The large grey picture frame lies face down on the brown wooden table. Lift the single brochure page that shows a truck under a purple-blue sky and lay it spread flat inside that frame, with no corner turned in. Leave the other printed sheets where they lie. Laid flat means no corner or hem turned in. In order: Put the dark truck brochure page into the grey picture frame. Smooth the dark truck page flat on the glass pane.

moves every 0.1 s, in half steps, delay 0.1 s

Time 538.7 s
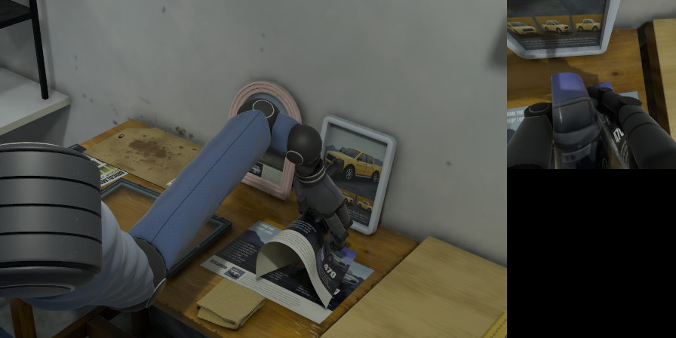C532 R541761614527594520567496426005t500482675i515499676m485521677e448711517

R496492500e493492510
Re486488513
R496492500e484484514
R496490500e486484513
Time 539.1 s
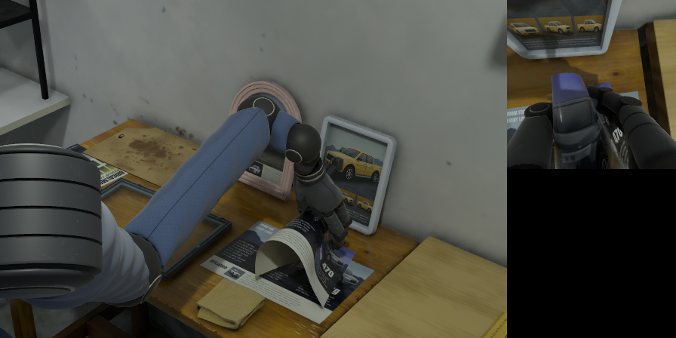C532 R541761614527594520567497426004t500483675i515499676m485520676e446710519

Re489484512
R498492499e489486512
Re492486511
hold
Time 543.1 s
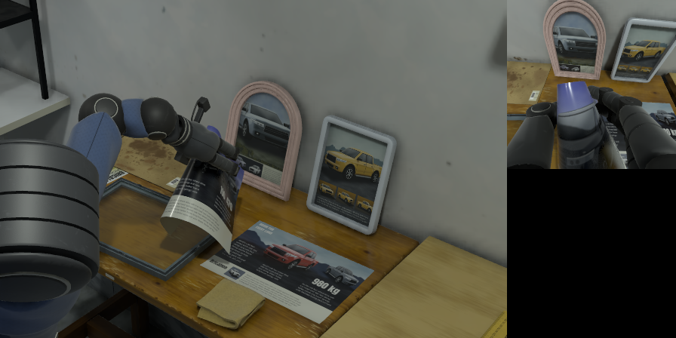C532 R483727633545568558579499439001t500485675i515500677m485517676e408725495

R400496527495492504500t500502499i500497499m500501500e498492512
R412506526493494505500t500503499m500500501e493482521
R423514530489496508500t500505498i500496498m500499500
R440526532485496510500t500506497i500494497m500497499
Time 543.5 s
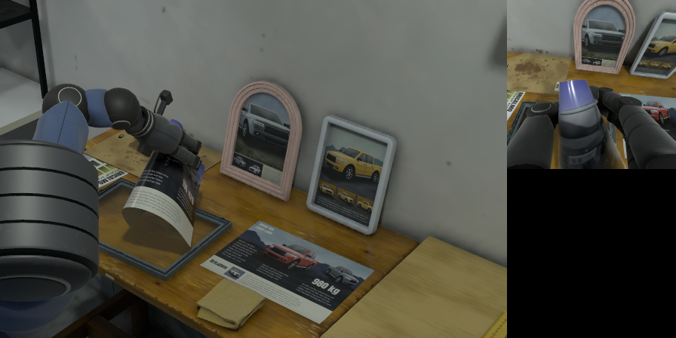C532 R463728640541572557582499442001t500485675i515500677m485517677e405722497

R456532533482498513500t500505498i500496498m500499499
R468542535478500516500t500506497i500495497m500498499
R474550536475500518500t500508497i500493497m500497499
R481550533476498517500t500509496i500492496m500496499
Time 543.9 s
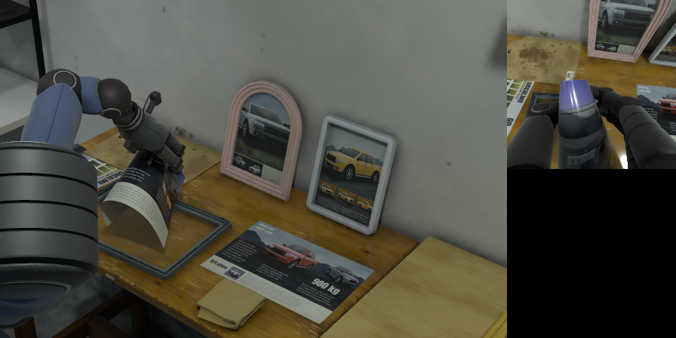C532 R454737647533582546582499443000t500485675i515500677m485516676e402712507

R485544528478498516500t500510496i500491496m500496499
R488536519485500512500
R491528509491500509500
R495526502495500506500t500510496m500498499
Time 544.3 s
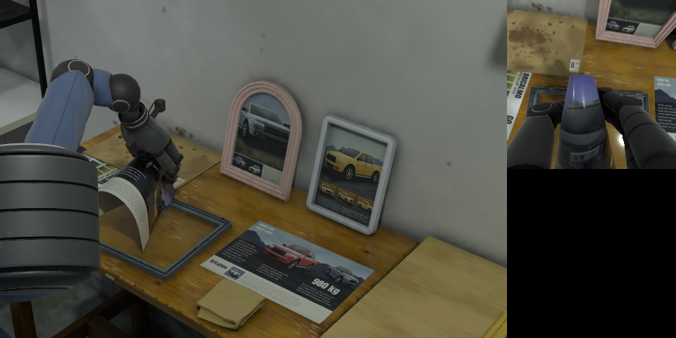C532 R451748652525591534582499443000t500486675i515500677m485513675e405700519

R497524501495500504500t500509496i500492496m500499499e518496509
R499524497t500504499i500495498m500503501e517500507
R502526496496498503500t500502500i500497499m500505502
R499516497
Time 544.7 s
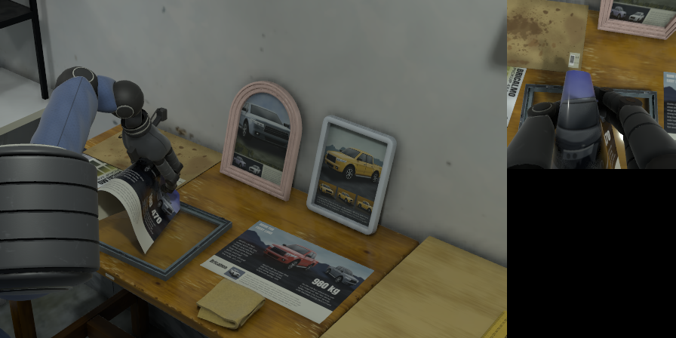C532 R450753653522592531582499443000t500486675i515500677m485514675e407699521

Rt500502499
hold
hold
hold
Rt500500499i500499499m500502501
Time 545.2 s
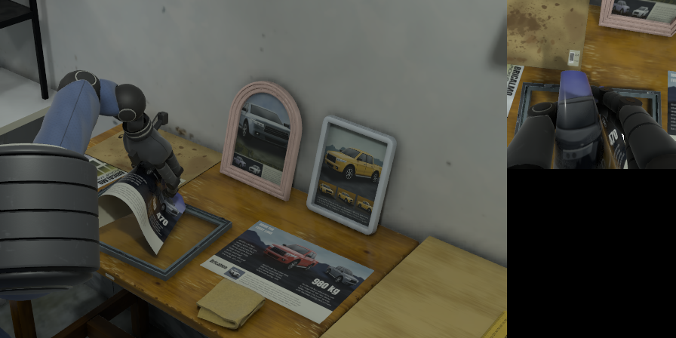C532 R450755653521593531583500444001t500486675i515501677m485517676e408700521

Rt500472507i500531508m500529506
Rt500426500i500582501m500568500
Rt500406483i500605485m500589485
R499496497t500435481i500585475m500564483
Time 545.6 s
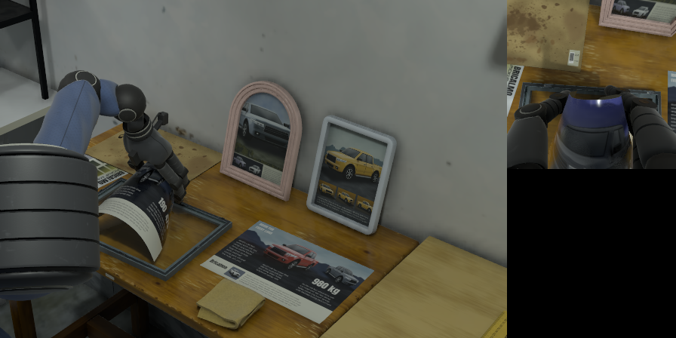C532 R450755653521593531583500444100t500436681i515553685m485563682e408700521

Rt500464481m500540481
Rt500485490m500517489
hold
Rt500497496i500502498
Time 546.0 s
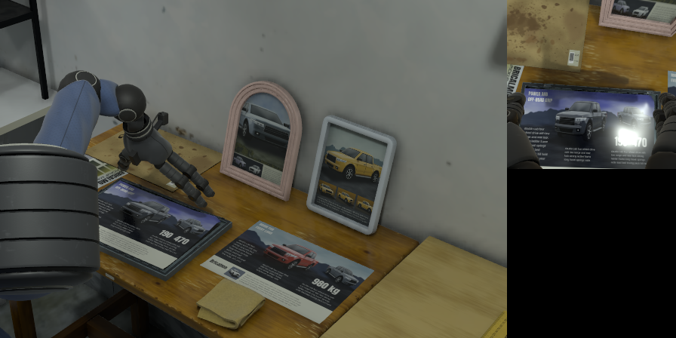C532 R450755653521593531583500444152t500382659i515617661m485617661e408700521

hold
hold
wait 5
R496494495
R487488482505500496500
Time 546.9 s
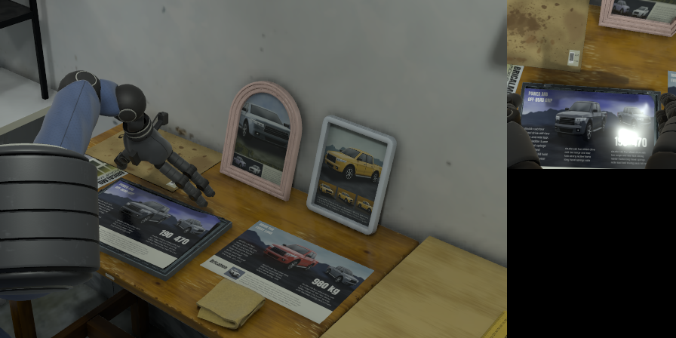C532 R450755653521593531583500444152t500381656i515618661m485618660e408700521

R478482468510500494500
R472480458513500493500
R470478455514502491500
R470480455512502490500e484550444
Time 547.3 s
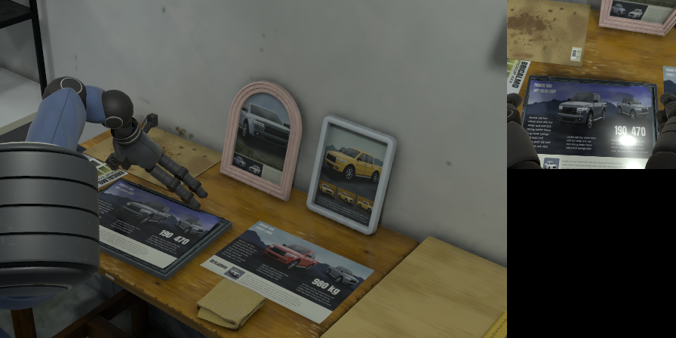C532 R446752646525590537583500444152t500381656i515618661m485618660e402706513

R469480456512500490500e507554447
R477484463509500491500e523550456
R479486471507500495500e526538468
R486492484e518520482
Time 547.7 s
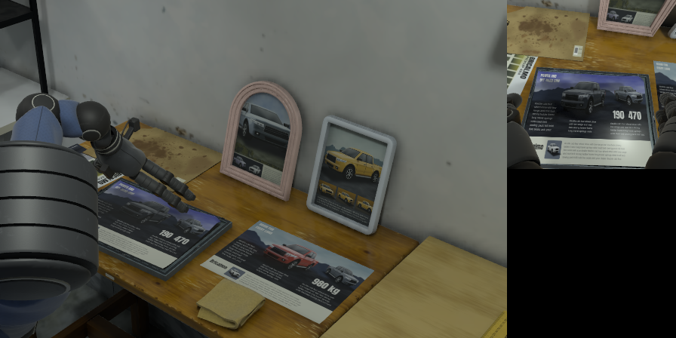C532 R441749639530585544583500444152t500381656i515618661m485618660e401717501

hold
R498496499500500500500
hold
R500500500
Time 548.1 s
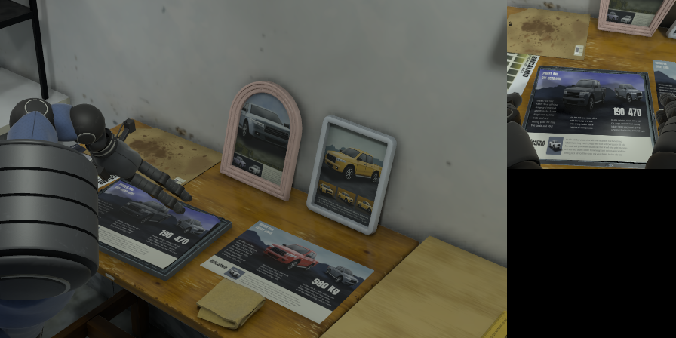C532 R440748638531584545583500443152t500381656i515618661m485618660e403720499

R503514506495500502500
R506528514489500503500
R509540523485500503500
R510546523484498505500
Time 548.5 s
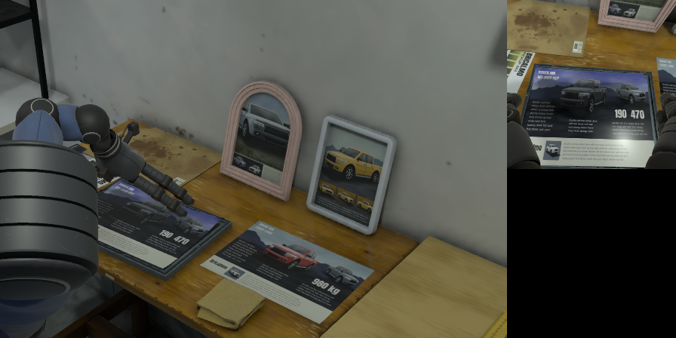C532 R441753640530587540583498444152t500381656i515618661m485618660e404718502

R510544519486498506500
R506536514491500504500
R503528508495500502500
R500524500
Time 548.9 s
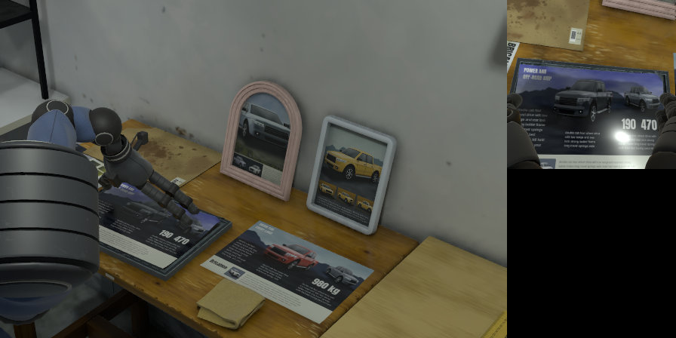C532 R443763644527591532583495444152t500381656i515618661m485618660e407712510

R501522498
R499520497e508506497
R499510497
hold
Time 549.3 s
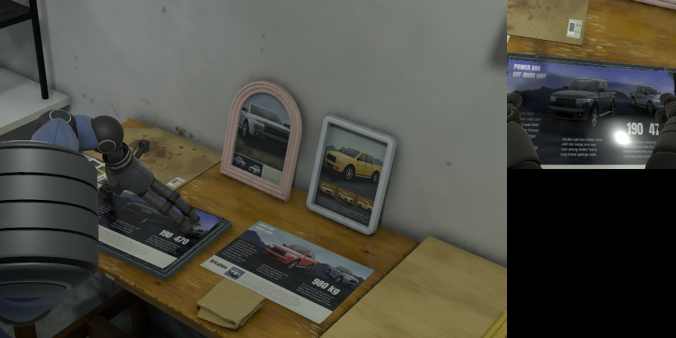C532 R443768644527591531583495444152t500381656i515618661m485618660e408712509

hold
R496498498500500500500t500501501
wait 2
Rt500501501
R498498499
